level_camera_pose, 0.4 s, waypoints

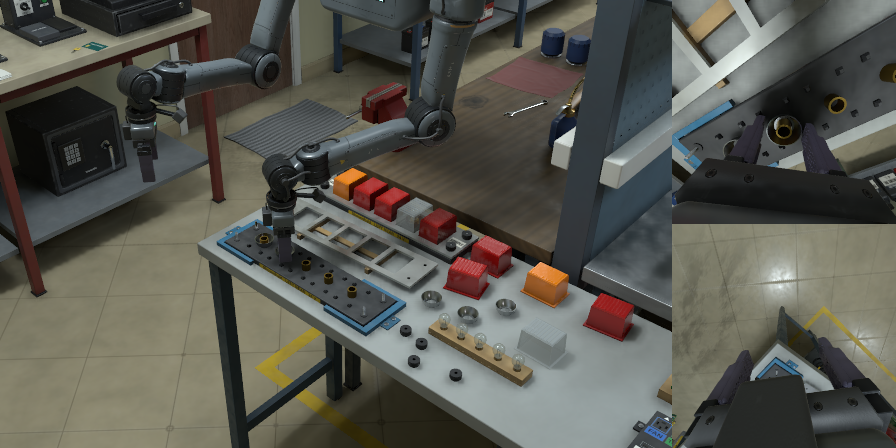R -448 946 1642, 0 100 0, -13 0 99, 94. L -134 1116 1538, 0 100 0, 11 0 -99, 53. Base. Camera 1154, -1 56 83, 100 1 0
R388737661500600500487500599094 L467779634500600500511500401053 B500500500

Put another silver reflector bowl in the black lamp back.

L467777634500600500511500401059
